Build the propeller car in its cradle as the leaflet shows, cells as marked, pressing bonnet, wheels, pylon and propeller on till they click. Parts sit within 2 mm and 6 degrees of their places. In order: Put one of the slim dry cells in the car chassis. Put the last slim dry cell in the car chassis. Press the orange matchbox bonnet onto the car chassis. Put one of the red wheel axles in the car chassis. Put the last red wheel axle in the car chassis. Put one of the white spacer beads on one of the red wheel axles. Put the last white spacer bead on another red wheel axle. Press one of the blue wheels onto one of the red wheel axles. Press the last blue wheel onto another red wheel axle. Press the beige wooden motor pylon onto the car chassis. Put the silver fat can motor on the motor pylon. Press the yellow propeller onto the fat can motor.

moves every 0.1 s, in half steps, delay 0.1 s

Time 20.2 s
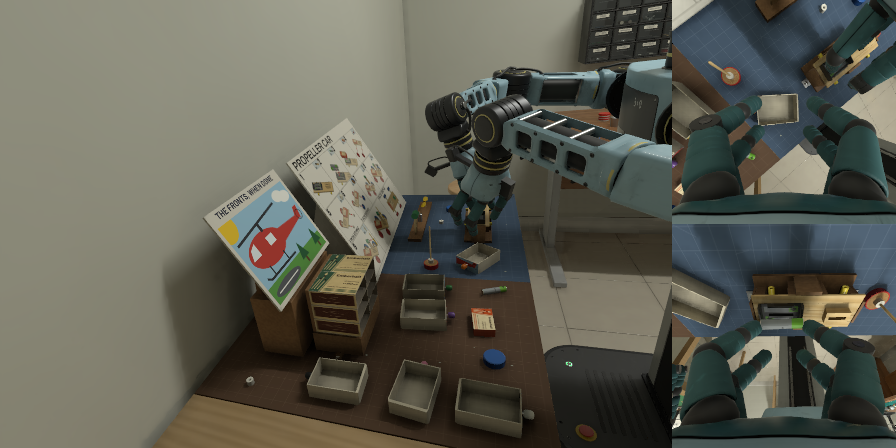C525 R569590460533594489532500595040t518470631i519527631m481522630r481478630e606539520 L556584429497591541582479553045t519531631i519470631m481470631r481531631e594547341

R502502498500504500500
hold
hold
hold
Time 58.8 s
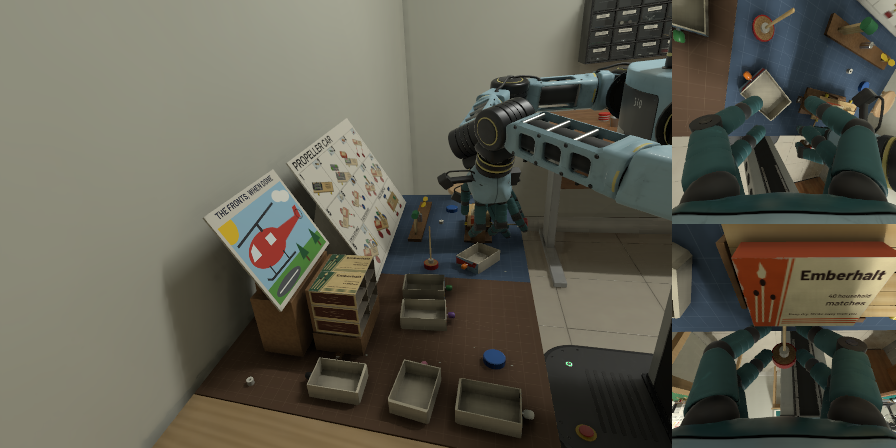C525 R583602452540591487532500595024t519480632i519520631m481521631r481480631e606544521 L557585429497591541502459591042t519528631i519471631m481471631r481529631e595547340

hold
R502498502r500512496
hold
hold
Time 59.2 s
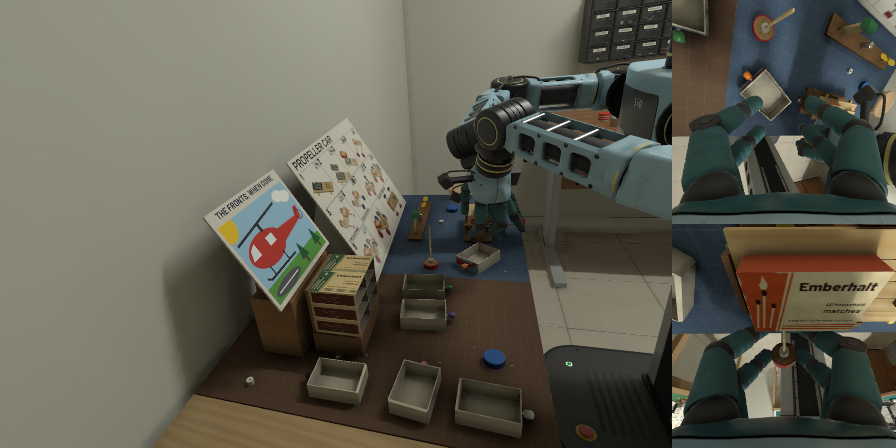C525 R583602452540591487532500595024t519480632i519520631m481521631r481479631e606544520 L557585429497591541502459591042t519528631i519471631m481471631r481529631e595547340

Rt500491500i500510500m500498498r500502498
Rm500499498r500500498
Rm500501498r500499498
Rt500497499m500502498r500498498
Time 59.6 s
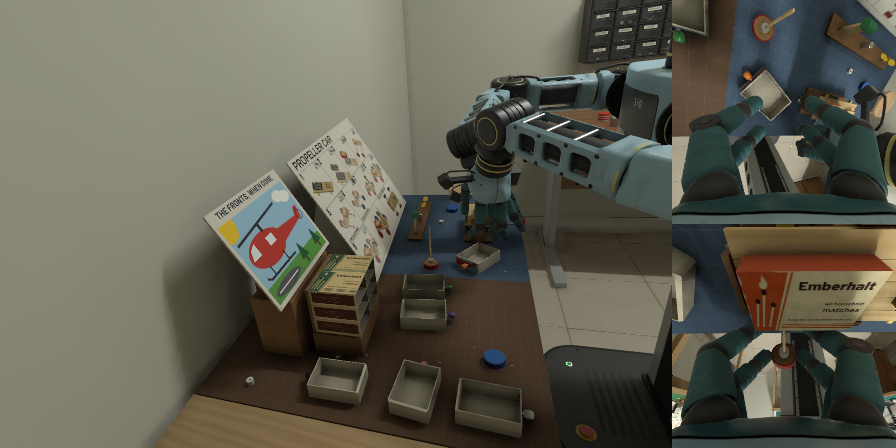C525 R583602452540591487532500595040t519472632i519528631m481522630r481478630e606544520 L557585429497591541502459591042t519528631i519471631m481471631r481529631e595547340

Rm500503499r500497499
Rm500504501r500495501
Rm500505502r500494502
Rm500505502
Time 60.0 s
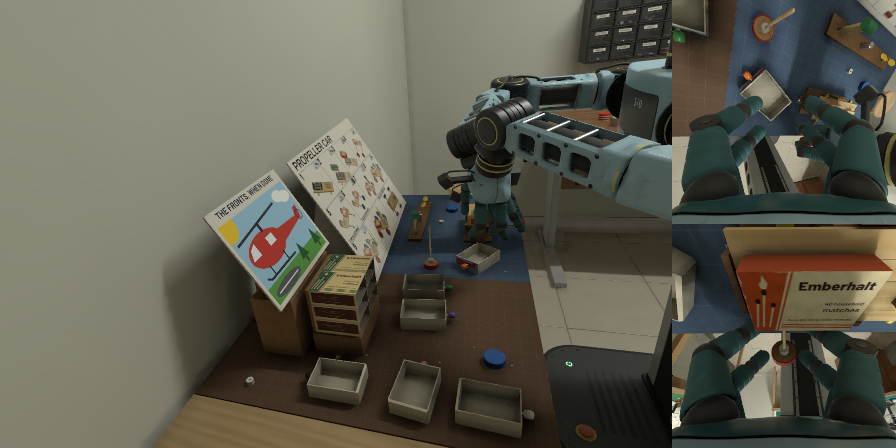C525 R583602452540591487532500595043t519470631i519530631m481525630r481474630e606544520 L557585429497591541502459591042t519528631i519471631m481471631r481529631e595547340

hold
hold
R522498495504500514500
R544496489509500530500
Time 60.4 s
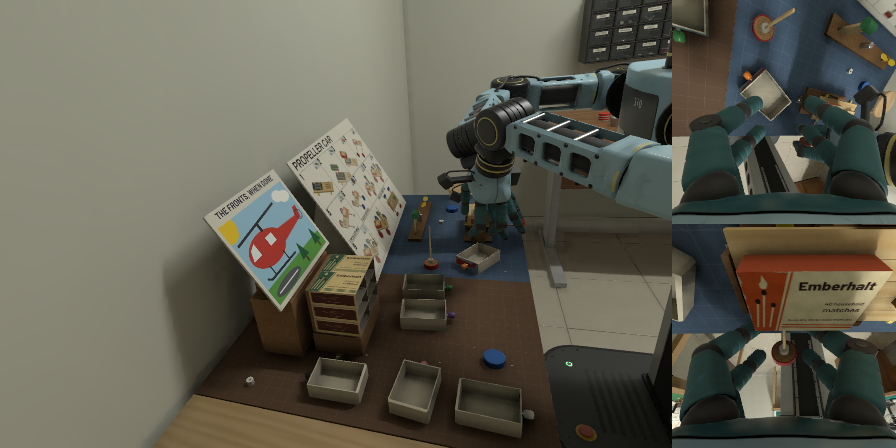C525 R583602452540591487532500595044t519470631i519530631m481529631r481471631e606544520 L557585429497591541502459591042t519528631i519471631m481471631r481529631e595547340

R563494482513500542500
R571492480513500544500
R567492476513500542500e510438492
R553492474513500538500e509438478
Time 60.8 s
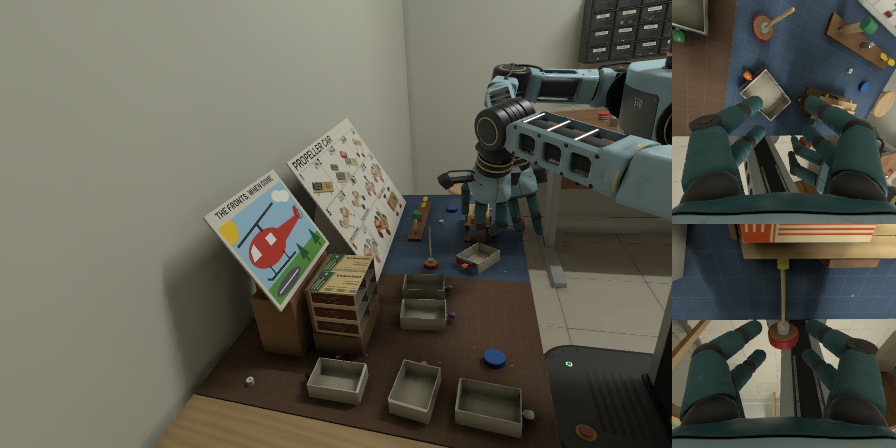C525 R592602449518598494532500595044t519470631i519530631m481529631r481471631e607537523 L557585429497591541502459591042t519528631i519471631m481471631r481529631e595547340

R533494471511500530500e505454464
R515494467507500522500
R497496468
R483498473502500506500
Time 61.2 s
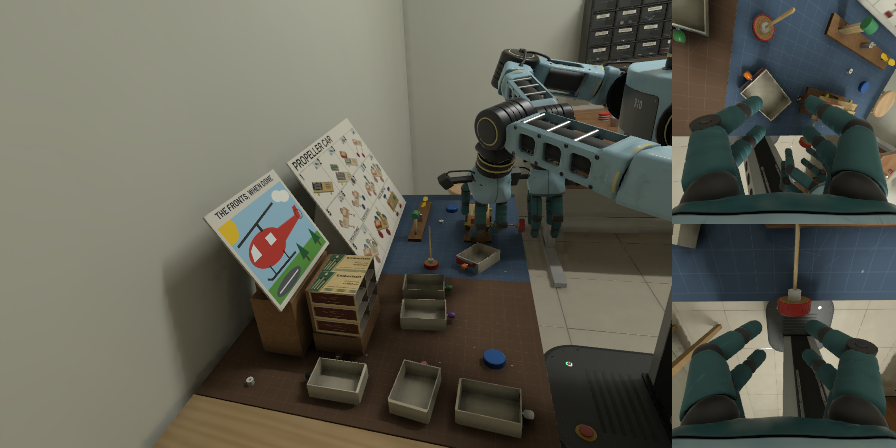C525 R596601444501600500532500595044t519470631i519530631m481529631r481471631e608528518 L557585429497591541502459591042t519528631i519471631m481471631r481529631e595547340

R471500485
R464500499
R460498509
R458498513
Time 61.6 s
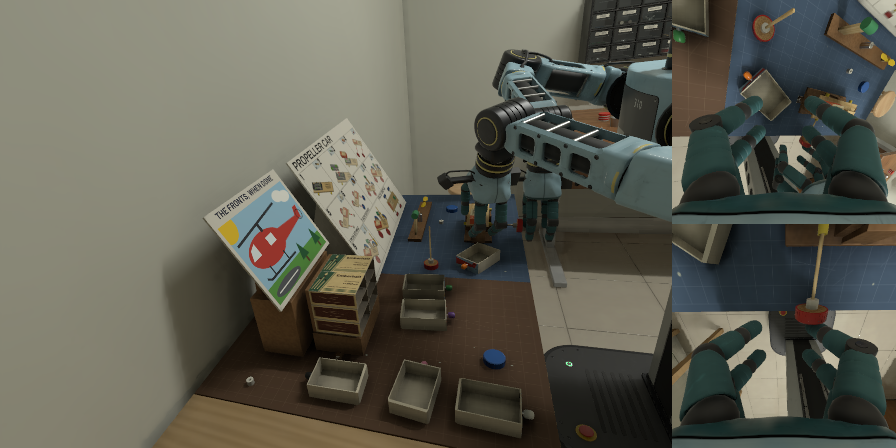C525 R591601442500600501532499595044t519470631i519530631m481529631r481471631e608529514 L557585429497591541502459591042t519528631i519471631m481471631r481529631e595547340

R460498515
R464500513
R472500513
R476500511
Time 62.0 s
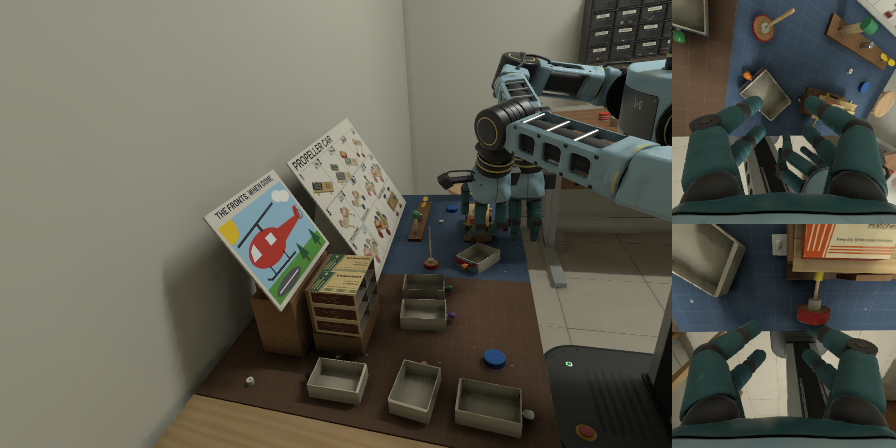C525 R585601444500600500532500595044t519470631i519530631m481529631r481471631e607530515 L557585429497591541502459591042t519528631i519471631m481471631r481529631e595547340

hold
R494498504
hold
hold
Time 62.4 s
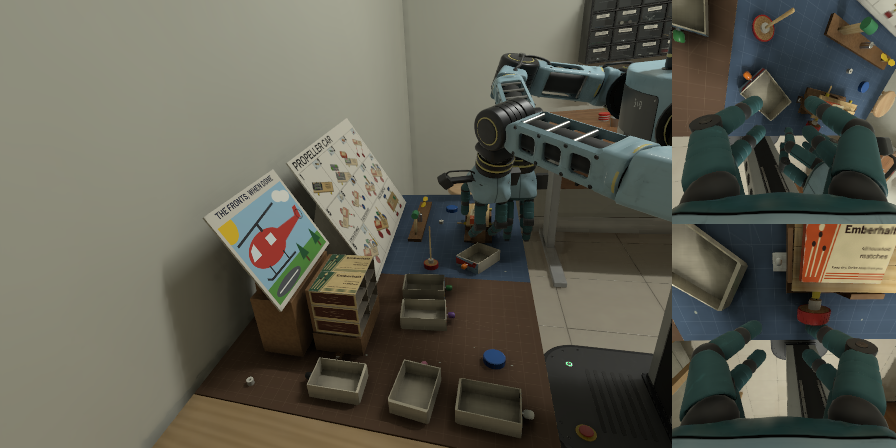C525 R582601445500600500532500595044t519470631i519530631m481529631r481471631e607530515 L557585429497591541502459591042t519528631i519471631m481471631r481529631e595547340

hold
hold
hold
hold
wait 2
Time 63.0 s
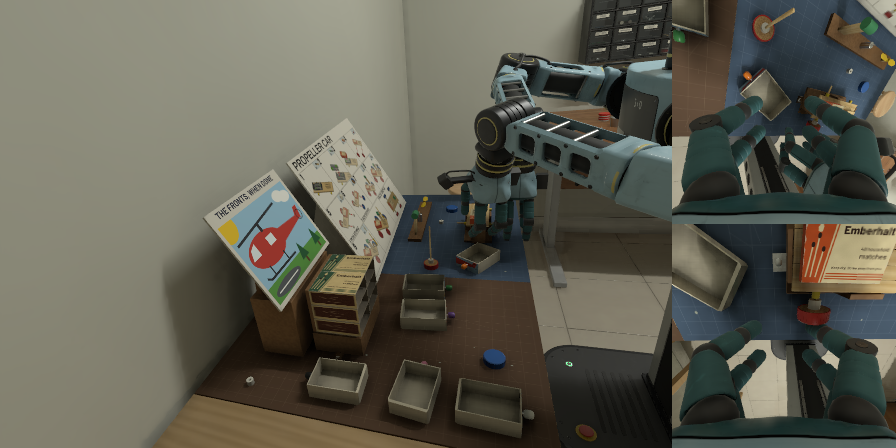C525 R582601445500600500532500595044t519470631i519530631m481529631r481471631e607530515 L557585429497591541502459591042t519528631i519471631m481471631r481529631e595547340

hold
R512496498 L502462502
R520488495500500502500 L504426498
R520466493502498510500 L513390480500504502500
R514446494505496518500 L521378461
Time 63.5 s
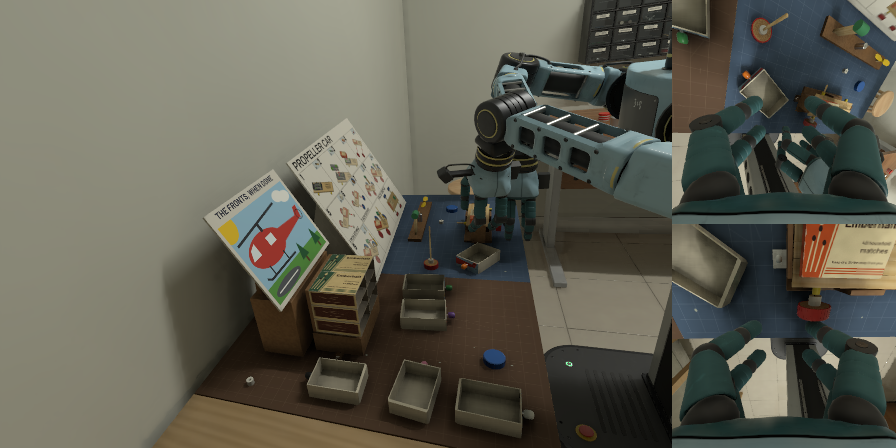C525 R583600444500600501532500595044t519470631i519530631m481529631r481471631e607530515 L557580429497591541502459591042t519528631i519471631m481471631r481529631e594546341

R508452496505496516500e500496500 L521406463
R504470498e488544506 L515448477
R502490500502498504500e480586511 L506482494498502500500
Re482600507 L502496500
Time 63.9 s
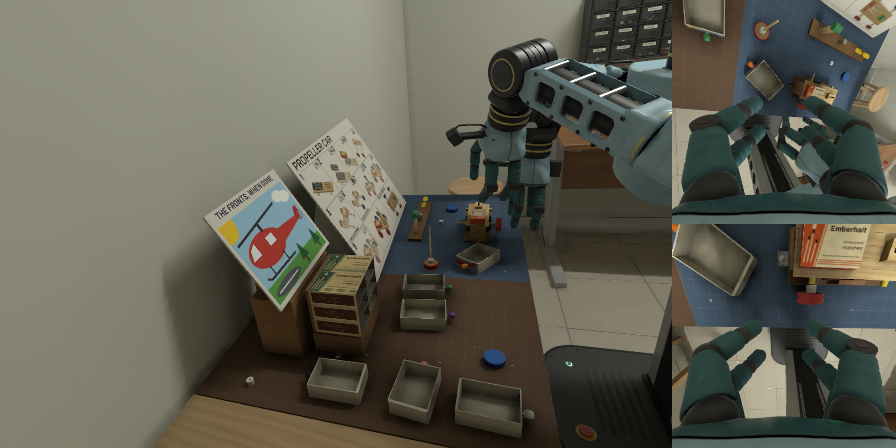C525 R585593443491600503530500595044t519470631i519530631m481529631r481471631e608528516 L560564423496591541504459591042t519528631i519471631m481471631r481529631e596543340

R500500502e486610500
R482496495505496516500t500501500i500499500e489584482 L513494480
R443486478514488548500e495524462 L534486435500502500500
R409486461521482579500e496478446 L545482406500504502500e590508449
